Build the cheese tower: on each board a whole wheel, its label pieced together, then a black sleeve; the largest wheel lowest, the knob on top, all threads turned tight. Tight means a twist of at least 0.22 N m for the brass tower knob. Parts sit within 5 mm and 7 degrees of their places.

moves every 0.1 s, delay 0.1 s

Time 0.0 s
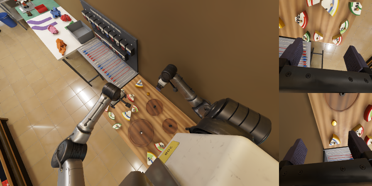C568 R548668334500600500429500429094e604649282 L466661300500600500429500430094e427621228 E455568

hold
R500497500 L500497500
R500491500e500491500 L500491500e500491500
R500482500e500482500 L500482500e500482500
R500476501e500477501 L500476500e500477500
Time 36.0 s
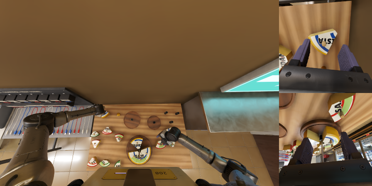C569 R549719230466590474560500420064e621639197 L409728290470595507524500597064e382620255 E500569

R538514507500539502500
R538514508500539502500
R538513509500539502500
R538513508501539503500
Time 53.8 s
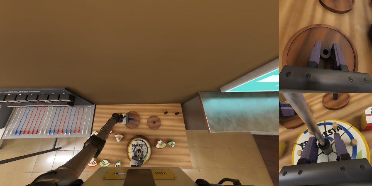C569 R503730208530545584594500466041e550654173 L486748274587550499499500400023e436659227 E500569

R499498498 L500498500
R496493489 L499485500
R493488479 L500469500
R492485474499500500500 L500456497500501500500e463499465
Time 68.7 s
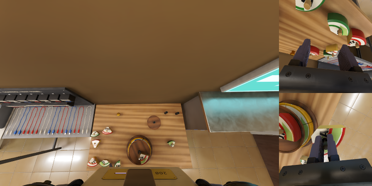C569 R517704167526595517553500415012e583632142 L435725179484593532410500456064e384627165 E500569

R446500535500515500500 L439518488497483498500e482484507
R456501544500514501500 L451515490497486498500e487489506
R467502544500511501500 L465511493498490499500
R486505537500507500500 L483506496499495499500
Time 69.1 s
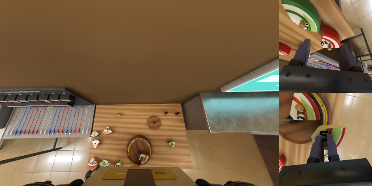C569 R494705184529595510532500405012e552639146 L409733174480595524423500436064e376619168 E500569

R500507529 L495502498
R506506515
hold
hold
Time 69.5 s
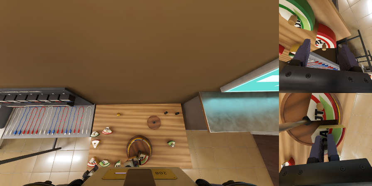C569 R494707192530595509530500405012e550642150 L408733174480595523424500435064e375619168 E500569

hold
R504504505 L491503511500500500467
R507508511 L482507520
R506509512 L479511523
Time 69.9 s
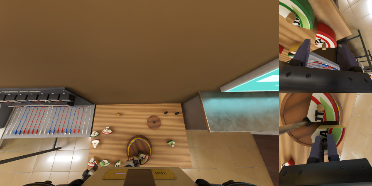C569 R495708193530595509530500405012e550642151 L405734177480595523424500435064e375619169 E500569

R504507507 L484514517
R503507502 L490516511
R501507502500500500515 L495516507500500500460
R500505500 L498511503500500500460
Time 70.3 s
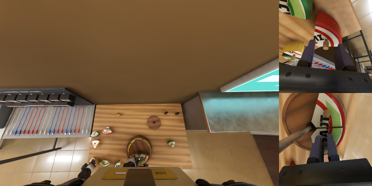C569 R497711196530595510530500405012e551644153 L399740183480595524424500435041e374621173 E500569

L499504501500500500464
R500500500
hold
hold
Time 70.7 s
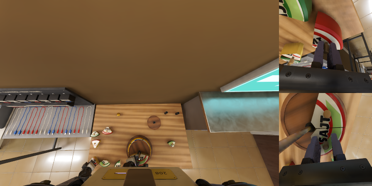C569 R497712196530595509530500405027e551644153 L399742184480595524424500435013e376623173 E500569

R500498499 L500497499
R498487496 L500484499
R498477490500499500537 L500468500e481478506
R507476480501496498500 L501451501500502501500e473467511
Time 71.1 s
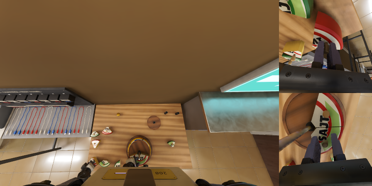C569 R496707194530595509531500405027e552643151 L399735184480595523424500435012e372618174 E500569

R521482473502493495500 L507443505500507500500
R539490472503488492500 L523452512500519500500
R552496479504485491500 L536467521500531500500
R559501503505484491500e554500505 L545480526501537500500
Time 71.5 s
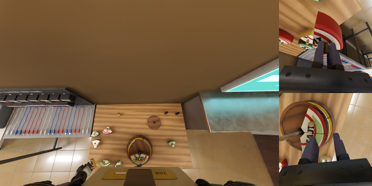C569 R511702183537591519546500411044e567638145 L408716189487595527410500457012e363607179 E500569

R555504528505484491500e549507518 L546486526501539500500
R544509548506485491500e538513528 L546489527500540500500
R536514555506485492500 L546489526500540500500
R531517558506485493500 L545489525500540499500
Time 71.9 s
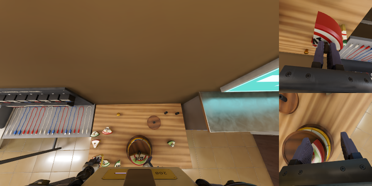C569 R529705197541585533563500422064e582641151 L425711198502595531400500507012e364611183 E500569

R530517558507485493500 L545489524500540499500
R529517559507485493500 L545489524500539500500e506519526
R529517559507485494500 L545489523500539500500e508521531
R529517559508485495500 L545488523500540500500
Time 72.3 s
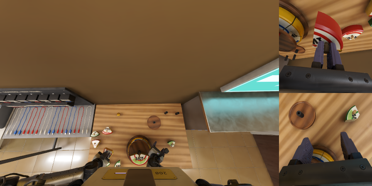C569 R544713225539575553580500440064e595647171 L447705210521595523425500566012e367620196 E500569

R528516558508485495500 L544488523500540500500
R528516558509486495500 L544489523500540500500
R528517558509485496500 L544489523500540500500
R528517557509485497500 L544489522500540500500
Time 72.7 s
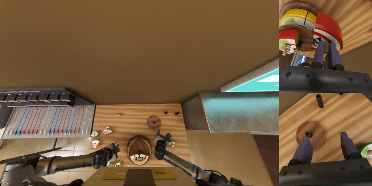C569 R556720251531565570591500459064e604648187 L466700220530595508475500597012e374631213 E500569

R528516557509485497500 L543489522500540500500e532521558
R526515556509486497500 L543489523500539500500e537516563
R525514552508487498500 L542489523500539500500
R519512541506489499500 L542489521500540500500
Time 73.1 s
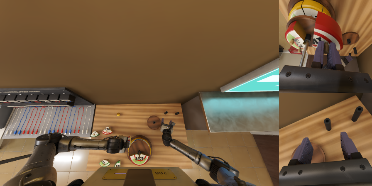C569 R566726272519555582597500477064e609648198 L482696228530595492525500597012e385637232 E500569

R514509528504492499500 L543490518500540500500
R507505514502496500500 L544492512499539500500
L545495505499539500500
L544497495500539500500
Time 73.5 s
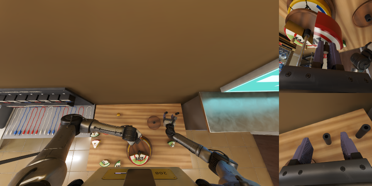C569 R571730283511550586599500487064e610648206 L501693235520595477575500566012e408639256 E500569

L541498486500539500500
L533500475500539500500
L525500466500539499500
L518502461500538499500
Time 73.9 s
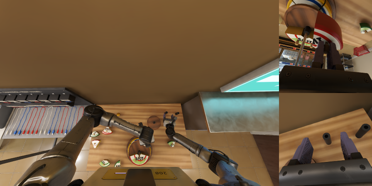C569 R571730282512550586599500487064e610648206 L518693225502595469600500506012e441638269 E500569

L512507462500535500500
L504517473500528500500
L498527484500521500500
L494530493500516500500
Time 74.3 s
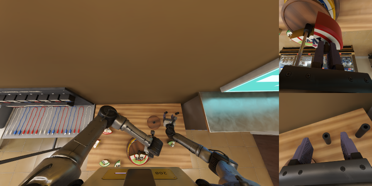C569 R571730282512550586599500486064e610648206 L520700213489595471593500463012e456639267 E500569

L495526497500511500500
L497515500500506500500
L499505500
hold
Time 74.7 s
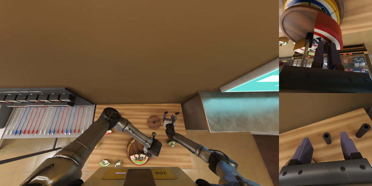C569 R571730282512550586599500487064e610648206 L519707212485595473588500453012e458640265 E500569

hold
L492504497
L486508494
R499500500 L486509493
L491507496
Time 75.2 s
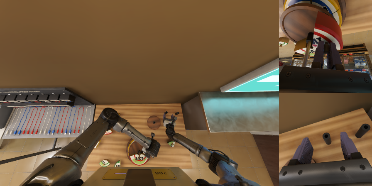C569 R571730282512550586599500487064e610648206 L516709211485595473588500453012e456641264 E500569

L496507499
L498508500500500500515
hold
L500502499
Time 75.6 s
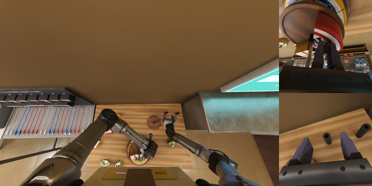C569 R571730282512550586599500487064e610648206 L513712210486595473589500453012e454642263 E500569

hold
hold
hold
L501497501
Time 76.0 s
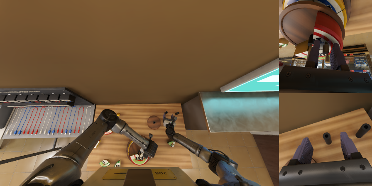C569 R571730282512550586599500487064e610648206 L513713210486595473588500453027e454642263 E500569

L504486503
L507475509500500500537
L502476526500501500500
L492484542
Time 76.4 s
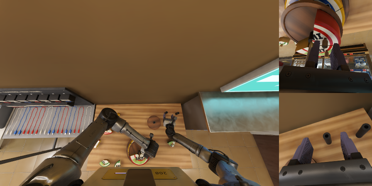C569 R571730282512550586599500487064e610648206 L515705212486595473588500453027e454638268 E500569

L473497548500502500500
L456508543500503500500
L442516526500504500500
L435519510500503500500
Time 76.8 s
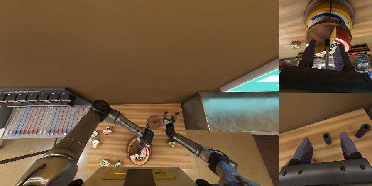C569 R571730282512550586599500487064e610648206 L505705229485595473587500451047e443632275 E500569

L432520500500503500500e441497491
L431520498500503500500e437500481
L432520496500503500500e435501471
L432520497500503501500e438497468
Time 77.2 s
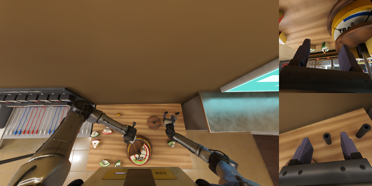C569 R571729282512550586599500487064e610648206 L473714232484595474584499446064e410630268 E500569

L432521497500503501500e443494466
L431521497500503500500e448489468
L432520497500502500500e453487466
L432520498501502500500e460485470
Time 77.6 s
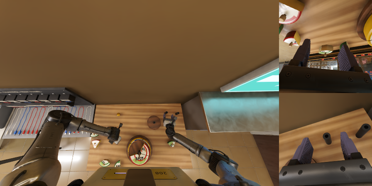C569 R571730282511550586599500487064e610648206 L447722230483595474582500443064e392627258 E500569

L433520497500503500500e466485473
L436519497500503500500e472488473
L447515498500502500500e479490479
L462511498
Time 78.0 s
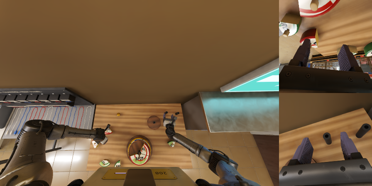C569 R571730282512550586599500487064e610648206 L415731229481595475580500440064e375620244 E500569

L481506501501501500500
L494502500
hold
hold
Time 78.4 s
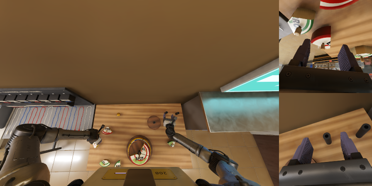C569 R571729282512550586599500487064e610648206 L408733229481595476579500439064e374619242 E500569

L492503490500500500467
L483507480
L480511476
L484514482
